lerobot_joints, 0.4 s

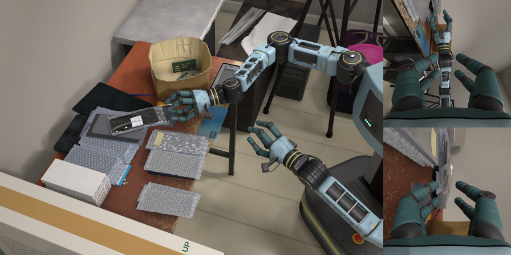R joints 79 64 -78 97 9 -43 81, 702 -368 68, 98 -17 -13, 12 -6 99, 30, tips 19 -23 131, 19 23 131, -19 23 131, -19 -23 131. L joints 68 27 -61 102 -89 24 -17, 518 -124 114, 29 -96 -4, 0 -4 100, 30, tips 19 23 131, 19 -23 131, -19 -23 131, -19 23 131. Torso joints 368. Camera 990 575 1127, -23 -61 -76, -91 41 -5
{"right_j1.pos": 79.3, "right_j2.pos": 64.2, "right_j3.pos": -78.2, "right_j4.pos": 97.4, "right_j5.pos": 8.9, "right_j6.pos": -43.4, "right_j7.pos": 80.8, "right_grip.pos": 27, "right_thumb_x.pos": 18.6, "right_thumb_y.pos": -22.8, "right_thumb_z.pos": 131.0, "right_index_x.pos": 18.6, "right_index_y.pos": 23.0, "right_index_z.pos": 131.2, "right_middle_x.pos": -18.6, "right_middle_y.pos": 23.0, "right_middle_z.pos": 131.2, "right_ring_x.pos": -18.6, "right_ring_y.pos": -23.4, "right_ring_z.pos": 131.2, "left_j1.pos": 67.6, "left_j2.pos": 27.1, "left_j3.pos": -60.8, "left_j4.pos": 101.5, "left_j5.pos": -89.0, "left_j6.pos": 24.4, "left_j7.pos": -17.4, "left_grip.pos": 27, "left_thumb_x.pos": 18.6, "left_thumb_y.pos": 23.5, "left_thumb_z.pos": 131.3, "left_index_x.pos": 18.6, "left_index_y.pos": -23.2, "left_index_z.pos": 130.9, "left_middle_x.pos": -18.6, "left_middle_y.pos": -23.2, "left_middle_z.pos": 130.9, "left_ring_x.pos": -18.6, "left_ring_y.pos": 23.1, "left_ring_z.pos": 130.9, "t1.pos": 367.9}

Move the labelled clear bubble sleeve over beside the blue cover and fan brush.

{"right_j1.pos": 79.3, "right_j2.pos": 64.0, "right_j3.pos": -78.7, "right_j4.pos": 96.8, "right_j5.pos": 8.5, "right_j6.pos": -42.7, "right_j7.pos": 79.0, "right_grip.pos": 26, "right_thumb_x.pos": 18.6, "right_thumb_y.pos": -22.9, "right_thumb_z.pos": 130.9, "right_index_x.pos": 18.6, "right_index_y.pos": 23.1, "right_index_z.pos": 131.1, "right_middle_x.pos": -18.6, "right_middle_y.pos": 23.1, "right_middle_z.pos": 131.1, "right_ring_x.pos": -18.6, "right_ring_y.pos": -23.2, "right_ring_z.pos": 131.1, "left_j1.pos": 66.1, "left_j2.pos": 26.0, "left_j3.pos": -60.1, "left_j4.pos": 100.5, "left_j5.pos": -88.1, "left_j6.pos": 22.4, "left_j7.pos": -19.8, "left_grip.pos": 27, "left_thumb_x.pos": 18.6, "left_thumb_y.pos": 23.5, "left_thumb_z.pos": 131.3, "left_index_x.pos": 18.6, "left_index_y.pos": -23.7, "left_index_z.pos": 130.5, "left_middle_x.pos": -18.6, "left_middle_y.pos": -23.7, "left_middle_z.pos": 130.5, "left_ring_x.pos": -18.6, "left_ring_y.pos": 23.6, "left_ring_z.pos": 130.5, "t1.pos": 367.9}
